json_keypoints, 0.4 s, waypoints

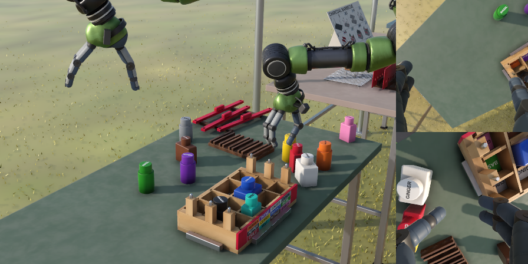R 331 -207 919, 12 14 -98, 75 64 18, 45, tips 0 -31 146, 12 30 147, -12 31 147. L 736 88 1164, 17 -2 -99, -92 -36 -15, 126, tips 0 75 145, 12 -74 147, -12 -74 147. Base. Camera 310 1200 1529, 17 -91 -39, -98 -18 -1
{"right": {"points": [316.8, -224.1, 1037.4, 306.9, -227.6, 913.5, 355.2, -186.1, 925.4], "thumb": [0.0, -31.2, 145.6], "index": [11.5, 30.5, 146.8], "middle": [-11.5, 30.8, 146.7]}, "left": {"points": [715.8, 91.0, 1282.5, 668.6, 62.0, 1153.3, 803.4, 114.1, 1175.1], "thumb": [0.0, 75.2, 145.4], "index": [11.5, -74.1, 146.5], "middle": [-11.5, -74.1, 146.5]}, "base": [0.0, 0.0, 0.000]}

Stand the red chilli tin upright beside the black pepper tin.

{"right": {"points": [304.7, -317.4, 1031.5, 269.2, -335.0, 913.7, 299.4, -278.2, 913.7], "thumb": [0.0, -30.1, 145.7], "index": [11.5, 29.5, 146.8], "middle": [-11.5, 29.8, 146.7]}, "left": {"points": [716.0, 91.0, 1282.4, 668.8, 62.0, 1153.3, 803.6, 114.1, 1175.0]}}
